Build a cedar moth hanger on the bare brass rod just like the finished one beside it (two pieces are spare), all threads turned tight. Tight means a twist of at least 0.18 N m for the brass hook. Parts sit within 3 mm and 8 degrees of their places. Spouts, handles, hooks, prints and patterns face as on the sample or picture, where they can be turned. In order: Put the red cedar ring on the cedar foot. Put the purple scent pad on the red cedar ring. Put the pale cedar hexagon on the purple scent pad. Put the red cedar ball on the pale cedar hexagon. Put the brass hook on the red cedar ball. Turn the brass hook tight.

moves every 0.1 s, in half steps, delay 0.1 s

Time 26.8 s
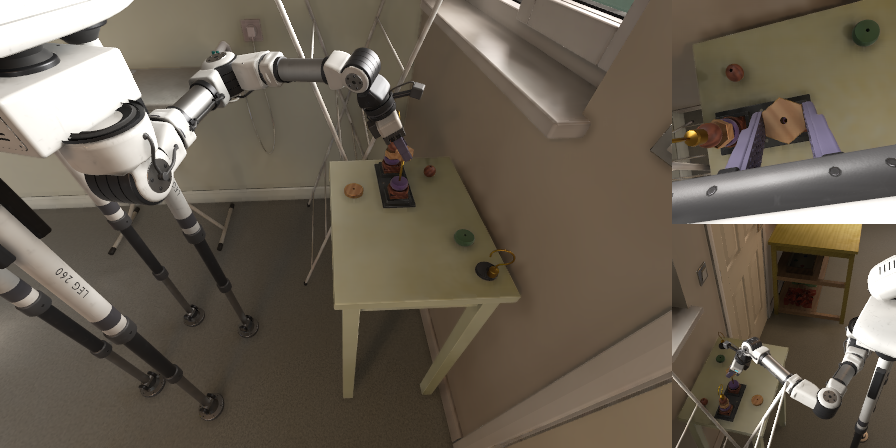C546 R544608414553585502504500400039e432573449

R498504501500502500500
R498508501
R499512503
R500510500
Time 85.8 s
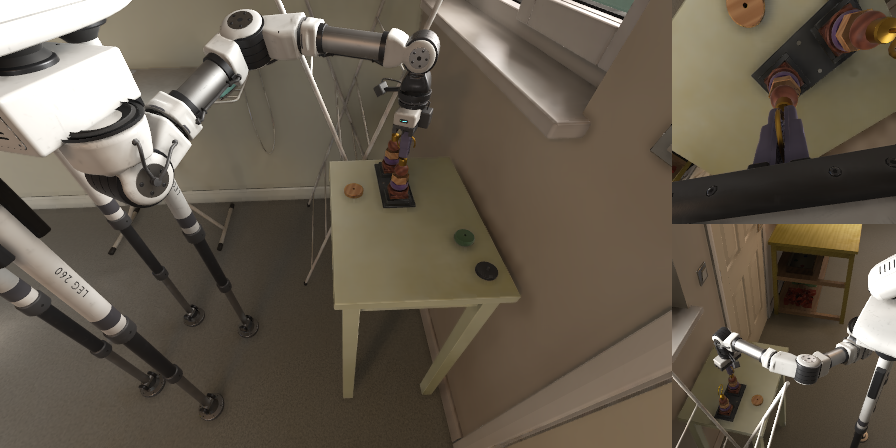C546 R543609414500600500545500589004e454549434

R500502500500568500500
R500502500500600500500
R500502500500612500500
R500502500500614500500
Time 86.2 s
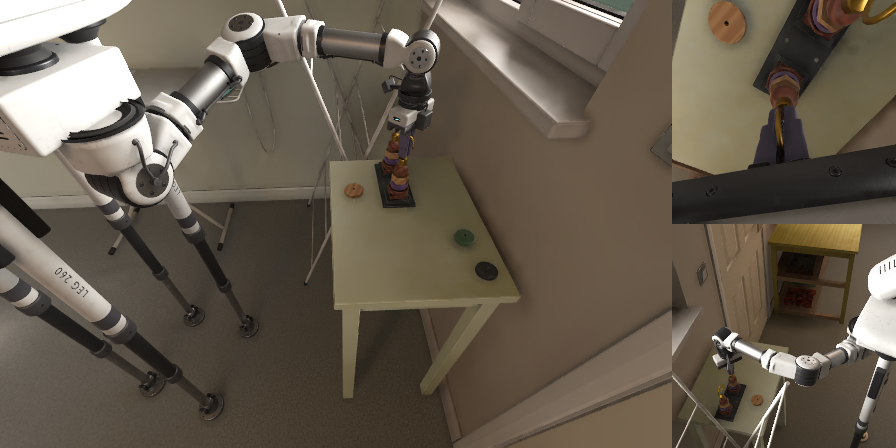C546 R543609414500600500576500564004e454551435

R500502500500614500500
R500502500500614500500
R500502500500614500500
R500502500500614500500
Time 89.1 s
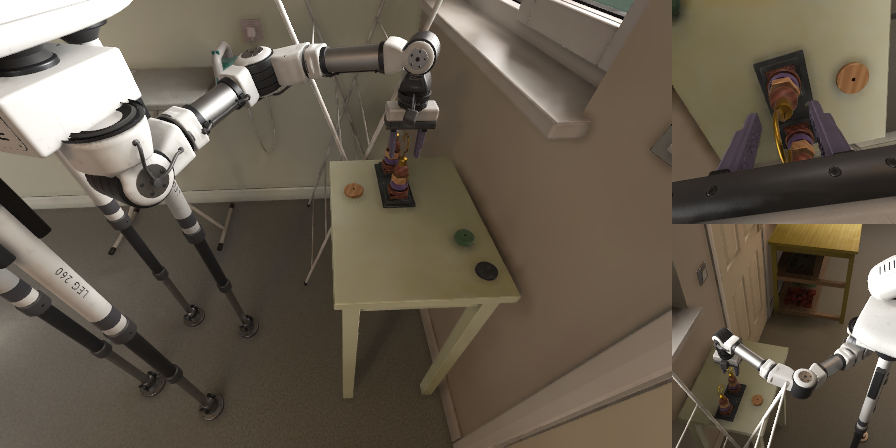C546 R543610414500600499400500502051e456567438

R500488500
R500470500502498499500
R500444500503496497500
R500424500502498495500
R498418501506500487500
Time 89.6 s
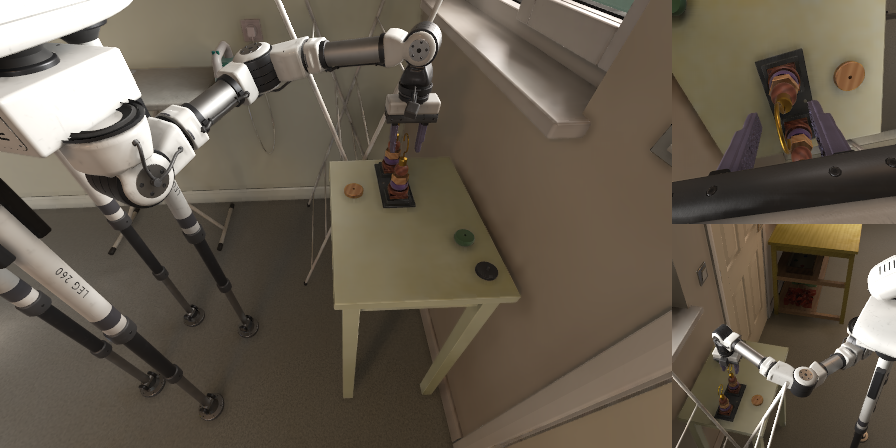C546 R543604414501600500400501501051e456564437

R490430497510500475500
R480448493512500470500
R473462491513500467500
R469474486513500467500
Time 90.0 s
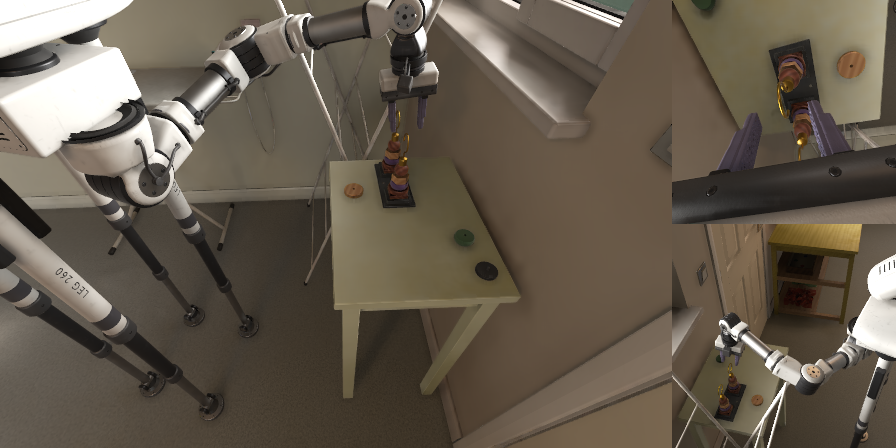C546 R541589413516598506401516501051e449557440

R464480486513500467500
R464484484512500470500
R464488486509500473500
R467492487507500480500
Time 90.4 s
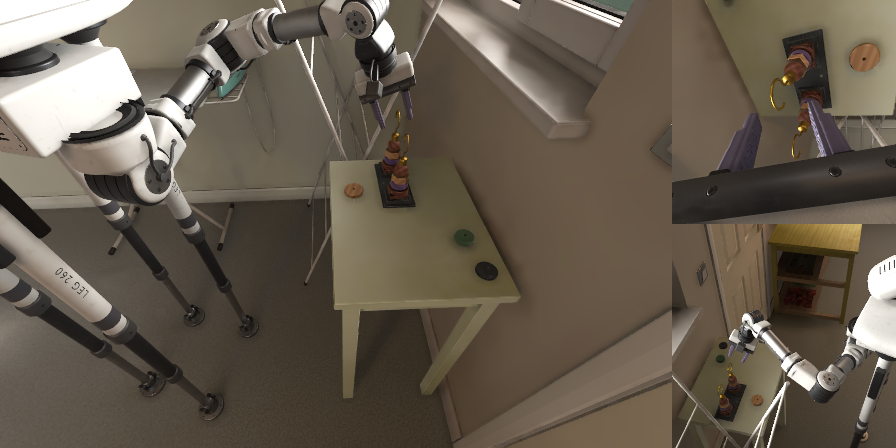C546 R534585410539591515408539504051e435556445

R472496489506500487500
R481498490503500492500
hold
R497500499
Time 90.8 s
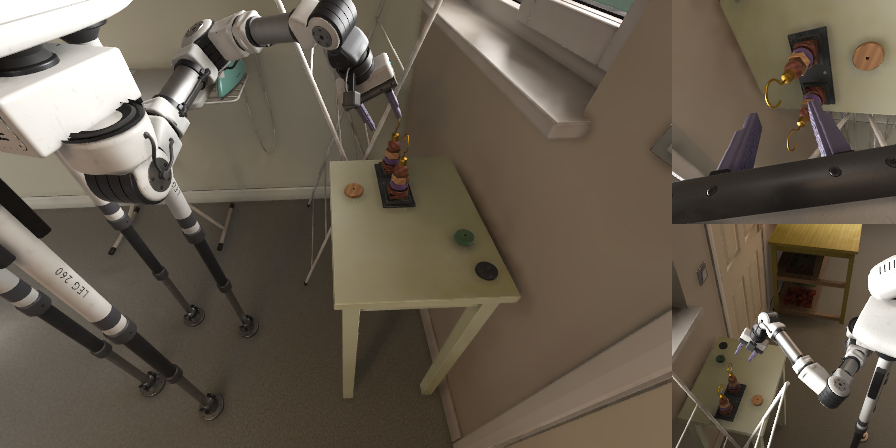C546 R528583408549585518413549505051e427556447

hold
hold
hold
hold
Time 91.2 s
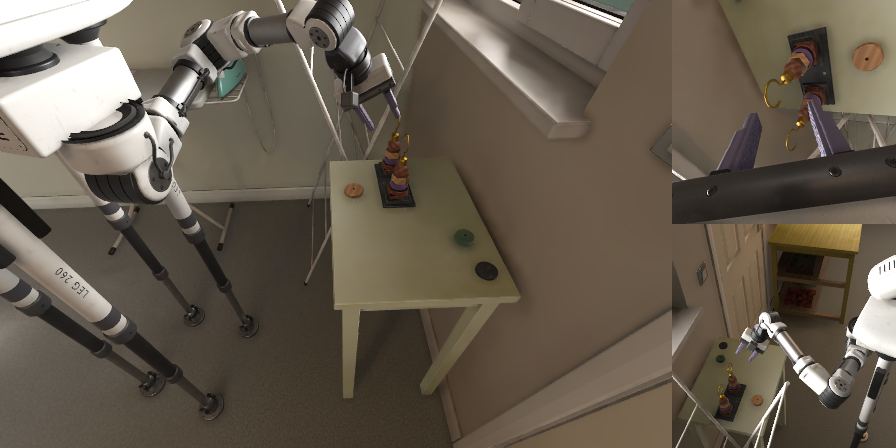C546 R527583408549585518413549505051e427556447

hold
hold
hold
hold
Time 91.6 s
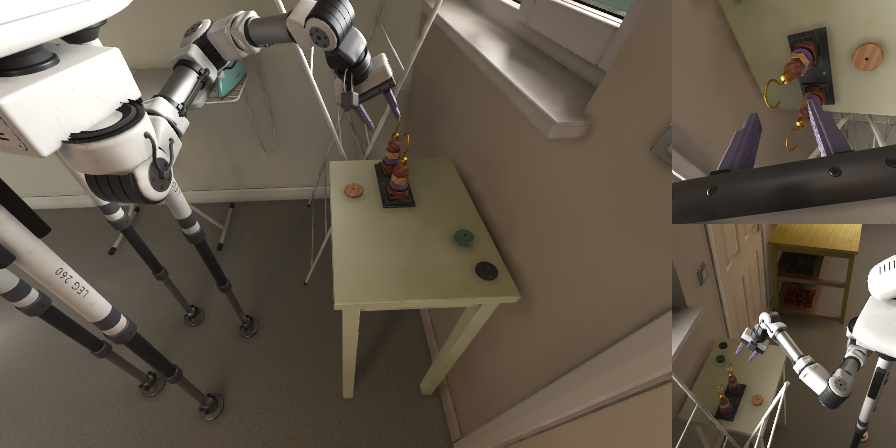C546 R527583408549585518413549505051e427556447

done
